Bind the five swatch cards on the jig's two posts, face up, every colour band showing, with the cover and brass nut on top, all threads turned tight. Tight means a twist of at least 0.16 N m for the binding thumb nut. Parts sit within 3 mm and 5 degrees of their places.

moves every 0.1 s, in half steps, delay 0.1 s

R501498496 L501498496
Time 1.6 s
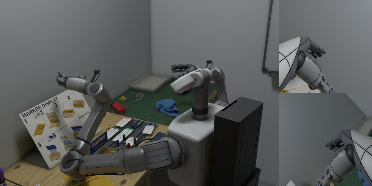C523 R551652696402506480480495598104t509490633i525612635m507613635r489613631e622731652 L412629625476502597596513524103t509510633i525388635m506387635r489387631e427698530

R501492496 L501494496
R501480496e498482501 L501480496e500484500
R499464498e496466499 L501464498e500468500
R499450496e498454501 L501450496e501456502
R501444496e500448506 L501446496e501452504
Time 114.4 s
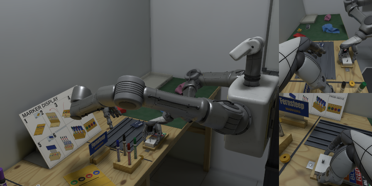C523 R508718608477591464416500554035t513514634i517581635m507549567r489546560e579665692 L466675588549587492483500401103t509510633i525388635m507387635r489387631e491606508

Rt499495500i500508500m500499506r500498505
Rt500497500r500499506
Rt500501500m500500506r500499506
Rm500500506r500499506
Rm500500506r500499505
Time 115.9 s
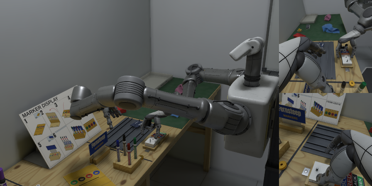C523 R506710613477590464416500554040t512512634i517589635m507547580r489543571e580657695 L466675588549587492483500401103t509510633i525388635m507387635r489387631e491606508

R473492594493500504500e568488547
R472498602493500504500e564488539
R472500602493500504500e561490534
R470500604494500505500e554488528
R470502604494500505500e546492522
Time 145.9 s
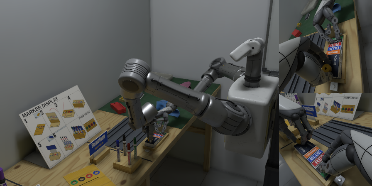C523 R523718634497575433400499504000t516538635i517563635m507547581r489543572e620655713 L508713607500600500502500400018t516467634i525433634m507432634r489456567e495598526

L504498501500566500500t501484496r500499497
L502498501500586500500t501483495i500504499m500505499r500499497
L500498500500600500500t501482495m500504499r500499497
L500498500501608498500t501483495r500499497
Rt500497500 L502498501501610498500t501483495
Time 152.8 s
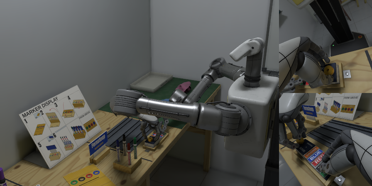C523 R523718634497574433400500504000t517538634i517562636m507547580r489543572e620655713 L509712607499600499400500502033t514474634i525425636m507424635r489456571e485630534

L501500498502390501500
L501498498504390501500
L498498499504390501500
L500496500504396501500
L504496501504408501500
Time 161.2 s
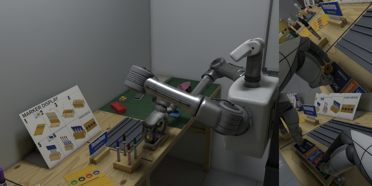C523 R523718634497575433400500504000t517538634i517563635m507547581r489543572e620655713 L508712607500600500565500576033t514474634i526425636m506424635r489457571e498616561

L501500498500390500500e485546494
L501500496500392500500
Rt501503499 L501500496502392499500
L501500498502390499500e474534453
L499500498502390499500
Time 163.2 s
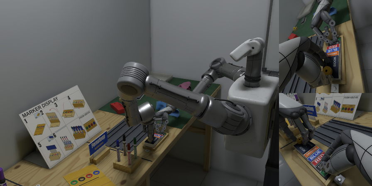C523 R523718634497575433400500504000t517542634i518561635m507547580r489543570e620655713 L509713608501600500500500400033t514474634i526425636m506424635r489457571e494599526

Rt499495501
Rt499495502i499502500 L501498498499500502500
L502498499
Rt499495501
Ri500501500
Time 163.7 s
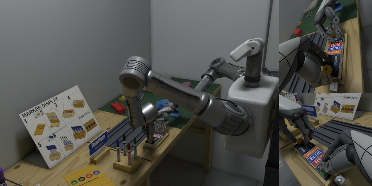C523 R523718634497575433400499504000t517540634i517562636m507547580r489544572e620655713 L508713607500600500507500400033t514474634i526425636m506424635r489457571e496596529

Rt499494501 Lt501496500i500504500m500504500
Lt501492500i500507500m500507500
Lt502490500i500510500m500510500
Lt501495500i500506500m500505500
Lt500501500i500505500m500505500
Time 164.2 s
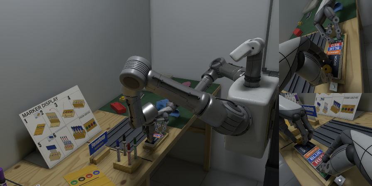C523 R523718633497575433400500504001t516538634i517563635m507547580r489544572e620655713 L508713607500600500507500400022t515469635i526431636m506431635r489457571e496596529

Lt501493498i500502499m500503498
Lt501486496i499505498m500505497r500500497
Lt502479494i499506497m500507496
L502498499500510500500t502481494r500500497
L502498501500524500500t502481494i499507498m500508497r500500497
L502498501500544500500t502482494r500500497
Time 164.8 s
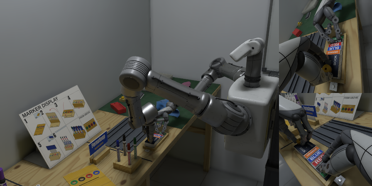C523 R523718634497575433400500504001t516538635i517563635m507547580r489544572e620655713 L508713607500600500504500400017t516467634i526435635m507433635r489457568e495597528

Rt500497500 L502498501500566500500t502482495r500500497
L501498498500584500500t502481494i499506498r500499497
Rt500498500 L501498498501598498500t502481494i499505498r500499497
Rt500499501 L501498498501608498500t502481494r500499497
L502498501501610498500t502482495
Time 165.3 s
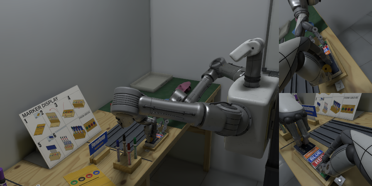C523 R523718634497575434400500504002t516537634i517562635m507547580r489544572e620655713 L508713607499600499435499424017t516467634i526435635m507433635r489456563e485626515

L504498501501610498500t501482495i498507498r500499498
Rt500499500 L504498501501612498500t501482495
L504498501500612500500t502482495r500498499
L504498499498612501500t502482495
Rt500500501 L504498499498612501500t502482495e523498609
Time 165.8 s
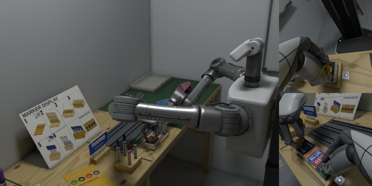C523 R523718634497575433400500504002t516537634i517563635m507547580r489544572e620655713 L508713607500600501400500505017t516468634i525435635m507433635r489454561e485633532

L504498499498610501500t502481494
L504498499498610501500t502481494i499506498
Rt500500499 L504498499498612501500t502481494e532476578
R501504496500500500500t500500499 L504500499498612501500t501482494
L504500499498612501500t501482494
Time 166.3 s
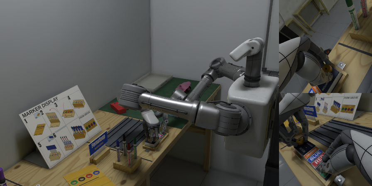C523 R523718634497574433400500504001t516538635i517563635m507547580r489544572e620655713 L508713607500600501453499588017t516468634i525435635m507433635r489453560e491629555

L503498497498612499500t501482495
L503498497498610499500t501482495e522456525
R501502498t500501500 L503498497499612502500t501482495
L503498497499612502500t501482495
L503498497500612500500t501482495
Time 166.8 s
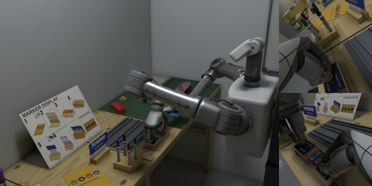C523 R523718634497574433400500504000t517538634i517562635m507547580r489544572e620655713 L508713607500600500559500580017t516467634i525434635m507433635r489453560e498616562

L501500496500610500500t501482495
L501498496499610502500t501482495
L501498496499612502500t501482495e492462448
Rt500499501 L501500496500612500500t501482495
L501500496500612500500t501482495e484472418
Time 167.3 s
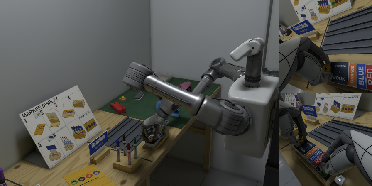C523 R523718634497574433400500504000t517539634i517563635m507547580r489544572e620655713 L508713607500600500600500502017t516467634i525434635m507433635r489453560e497608553

L501498496500604500500t501482495
L501498498502594501500t501482495e491478424
Rt500498500 L501498498502576499500t501482495
L501498496501558498500t501482494
L501498498500536500500t501482494
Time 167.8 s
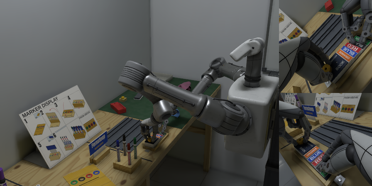C523 R523718634497574433400500504000t517539635i517563635m507547580r489544572e620655713 L508713607500600500564500423017t516467635i525434635m507433635r489453560e494601535

L502498499502516501500t501482494
Lt501482495
Lt501482495
Rt500498500 Lt501483495
Lt500491497i500503499m500504498
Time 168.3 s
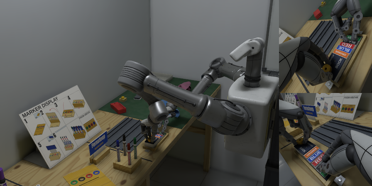C523 R523718634497574433400500504000t517538634i517563635m507547580r489544572e620655713 L508713607500600500551500414019t516468634i526433635m507432635r489453560e494600531

Rt500498501 Lt500500499i500500501m500501500
Lt500501500i500499500m500499500
hold
Lt500500501i500499499m500499500
L501500498t500501500i500498500m500499500
Lt499504500i500495500m500495500
Rt500497500 Lt499507499i500493500m500492499r500502505
Lt499505499i500494500m500495500r500503507
Lt500502499r500503507
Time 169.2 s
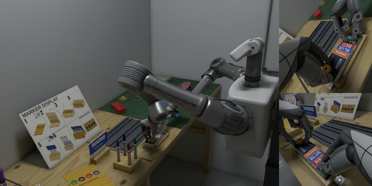C523 R523718634497574433400500504000t517539634i517563635m507547580r489544572e620655713 L508713607500600500551500414029t515473635i526428635m507426635r489454561e494600531

Lr500501506
Lt500499500
L501496498500492500500r500500503
L501492498500476500500
L502490499500454500500e502506528
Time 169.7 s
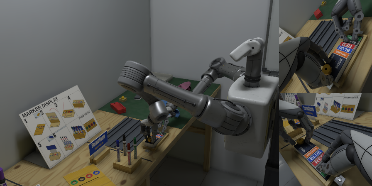C523 R523718634497574433400500504000t517538634i517563635m507547580r489544572e620655713 L508713607500600500553500415033t514475634i526425635m507424635r489456570e494600532

Rt500498501 L502494499500434500500e505512549
L501498498500416500500
L501500498500402500500e510524582
L502500499500394500500
L502500499498390501500
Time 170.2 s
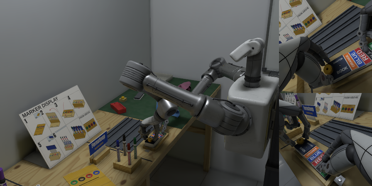C523 R523718634497574433400500504000t517538634i517563635m507547580r489544572e620655713 L508712607501600501593500464033t514474634i526425635m507424635r489457571e495604544

L501500498498388501500
L501498498498390499500e511540557
L503500497500390500500
L502500499500390500500
Rt500497501 L502500499500390500500
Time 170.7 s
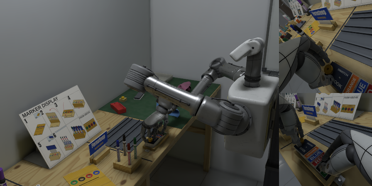C523 R523718634497574433400500504000t517539634i517563635m507547580r489544572e620655713 L508712607500600500579500561033t515474634i526425635m507424635r489457571e498614560

L501500498500390500500
L501500496500390500500
L501500496501390498500e481540478
L501500498501390498500
L500500500502392499500
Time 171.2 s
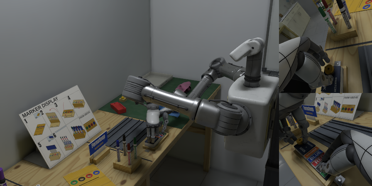C523 R523718634497574433400500504000t517538635i517563635m507547580r489544572e620655713 L509712607499600500488500599033t515474634i526425635m507424635r489457571e494626560

L499500498502392501500
L501498498502390501500
L501498498502390499500
L501500498502390499500e477510408
L499500498502390499500
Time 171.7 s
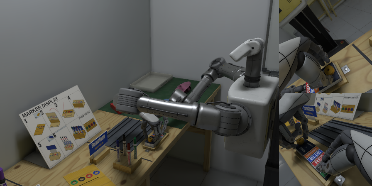C523 R523718634497574433400500504000t517538635i517563635m507547580r489544572e620655713 L509712607499600499409500542033t515474634i526425635m507424635r489457571e487632543

L499498498502390499500
L500498500504390501500
L500498500504390501500e501474411
L501498498504390501500
L501498498504390501500
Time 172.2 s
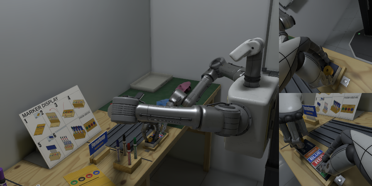C523 R523718634497574433400500504001t516538635i517563635m507547580r489544572e620655713 L509712607499600499417499444033t515474634i526425635m507424635r489457571e484629518

L500498500504396501500
L502496501504408501500
L504498501502426501500
L502502501502444501500e541410583
L499504498501464502500
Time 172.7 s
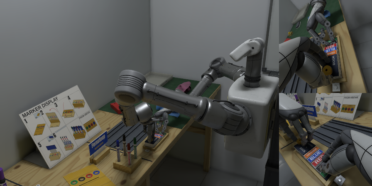C523 R523718634497574433400500504000t516538635i517563635m507547580r489544572e620655713 L509713608501600499491499400033t515474634i526425635m507424635r489457571e492603522

hold
L499500496
Rt500497500
hold
Lt500498500i500503500m500504500
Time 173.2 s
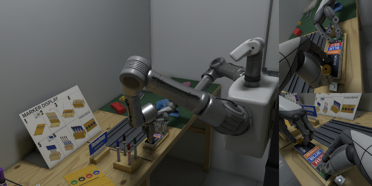C523 R523718634497574433400500504001t516538634i517563635m507547580r489544572e620655713 L508714607500600500507500400033t515474634i526425635m507424635r489457571e496596530

Lt501494500i500506500m500507500
Lt501491500i500509500m500510499
Lt502490501i500505500m500506500
Lt500502500i500505500m500505500
Lt500498499i500501500m500502499
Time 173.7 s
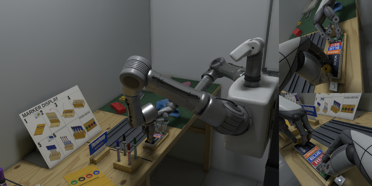C523 R523718634497574433400500504001t516538634i517563635m507547580r489544572e620655713 L508713607500600500507500400020t515469635i526433635m507432636r489457571e496596530

Lt501491497i499504499m500505498r500500498
Lt502483495i499506497m500507496r500500497
Rt500498501 L502498499500508500500t502483495r500500497
L502498499500524500500t502482495i499507498m499509497r500500497
L504498499500544500500t501488497i499504499m499506498r500500497
L502498499500566500500t501487497r500500497
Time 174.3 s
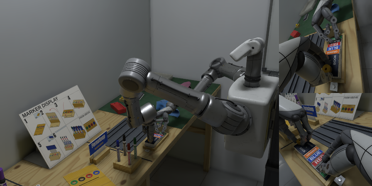C523 R523718634497574433400500504001t516538634i517563635m507547580r489544572e620655713 L508714607500600500499500400018t516468634i526435634m507433635r489457568e494599526

L501498498501584498500t501485496i499505499m500506498r500500497
Rt500499500 L499498498501598498500t501483495m500507497r500499497
L501500498501606498500t501482495i499506498m500508497r500499497
L502500501501610498500t501483495i499507497r500499497
L504500501501610498500t501484495r500499498e496536586
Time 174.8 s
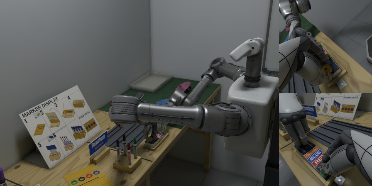C523 R523718634497575433400500504001t516538634i517563635m507547580r489544572e620655713 L508714607499600500428499431017t516467634i525434635m506433635r489456563e485628515

Rt500500501 L504498499500610500500t501484495i499507498m500509496
L504498499498612499500t501484495r500498499
L504500499498612499500t501483495
L504498499498610501500t501483495
L504498499498610501500t501483495
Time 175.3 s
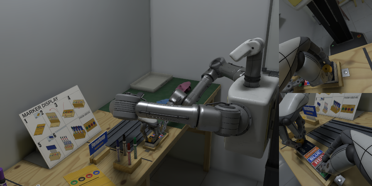C523 R523718634497574433400500504001t516538635i517563635m507547580r489544572e620655713 L508714607500600501403500526017t516468634i526435635m506434635r489454560e486634538

L504498499498612501500t501483495m500508497
L504498499498612501500t501483495
Rt500499499 L504500499499610502500t500483495e530468563
L504498499499610502500t500483495
L505498497498612501500t500483495
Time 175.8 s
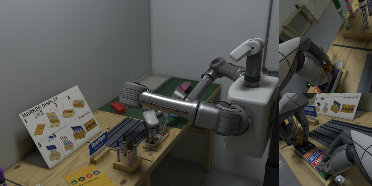C523 R523718634497574433400500504000t516538635i517563635m507547580r489544572e620655713 L508714607501600501471499596017t516468634i526435635m507434635r489453560e493629557

L503500497498612501500t500483495
L503500497499612502500t500483495
L503498497499612502500t500483495e514450502
L503498497500610500500t500483495
Rt500499501 L503500497500610500500t500483495
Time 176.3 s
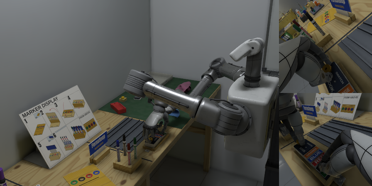C523 R523718634497574433400500504000t517538634i517563635m507547580r489544572e620655713 L508714607500600500567500574017t516468634i526435635m507434635r489453560e497617561

L503500497500610500500t500483495
L503498497499612502500t500483495
L503498497500612500500t500483495e490464435
L503500497500612500500t500483495
L503500497500606500500t500483495
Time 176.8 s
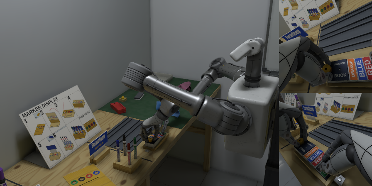C523 R523718634497574433400500504000t517539634i517563635m507547580r489544572e620655713 L508714607500600500598500481017t516468634i526435635m507434635r489453560e495607549

L503498497502594499500t500483495e491478422
L503498497502576499500t500483495
L503498497501556498500t500483495
L502498499500536500500t500483495m500509496
Lt500483495
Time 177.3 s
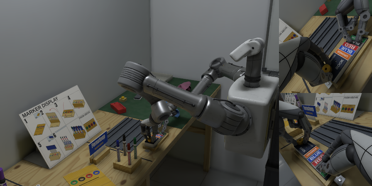C523 R523718634497574433400500504000t517539634i517563635m507547580r489544572e620655713 L508714607500600500554500416017t516468634i526435635m507434635r489453560e494601532

L501498496501504498500t499486496i499505499m500507497
Rt500498501 Lt499488497i499503499m500506497
Lt499488497i499504499
L502500499t499489497
Lt499494499i500502500m500504499
Lt500500499i501500500m500500501
Lt500501500i500499500m500499500
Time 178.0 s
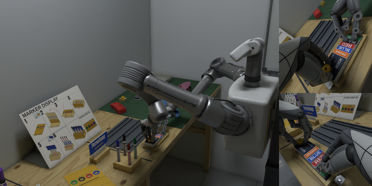C523 R523718634497574433400500504000t517539635i517563635m507547580r489544572e620655713 L508714607500600500551500414019t515468634i526434636m507433635r489453560e494601531

Rt500498500
Lt500501500i499499500m500499499
Li500498500m500499500
Lt499505500i500495500m500495500
Lt499506500i500492500m500491500r500502505
Rt500497500 Lt499504500m500493500r500503507
Lt500501500m500497500r500503507
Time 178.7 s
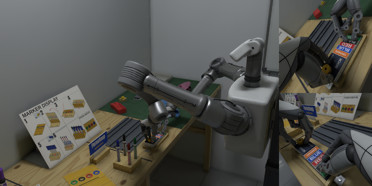C523 R523718634497574433400500504000t517539634i517563635m507547580r489544572e620655713 L508714607500600500551500414032t514475634i526427635m507425635r489455563e494601532

Lr500501506
Lm500501500r500500504
L501496498500492500500r500500503
L501490498500476500500
Rt500498501 L501490498500456500500
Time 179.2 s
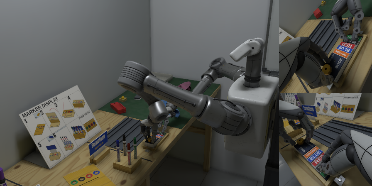C523 R523718634497574433400500504001t516538634i517562635m507547580r489544572e620655713 L508713607500600500555500416034t514475634i526425636m507424635r489457571e494601532

L502496499499434502500e501516548
L502500499499416502500
L501500498499402502500e511524584
L501500498500392500500
L502498499500390500500
